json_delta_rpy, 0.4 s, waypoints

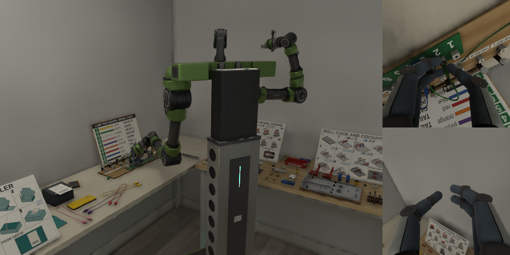R 297 -551 821, 86 -50 -13, -49 -87 8, 15, tips 0 -16 145, 12 16 147, -12 15 147. L 613 342 50, 36 33 -87, -5 94 34, 6, tips 0 9 146, 12 -17 147, -12 -10 144. Base. Camera -1254 802 804, 86 -43 -26, -45 -89 -1

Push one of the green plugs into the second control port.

{"right": {"position": {"x": 1.3, "y": 0.5, "z": 0.0}, "rotation": {"roll": 0.3, "pitch": -0.1, "yaw": -0.1}}, "left": {"position": {"x": -0.2, "y": -0.8, "z": -8.3}, "rotation": {"roll": -0.2, "pitch": 0.4, "yaw": -0.5}, "grip": 0.00, "thumb": {"thumb_x": 0.0, "thumb_y": -12.1, "thumb_z": -4.9}, "index": {"index_x": 0.0, "index_y": -0.3, "index_z": 0.1}, "middle": {"middle_x": 0.0, "middle_y": 20.3, "middle_z": -9.7}}, "base": {"forward": 0.0, "left": 0.2, "turn_left": 0.0}}
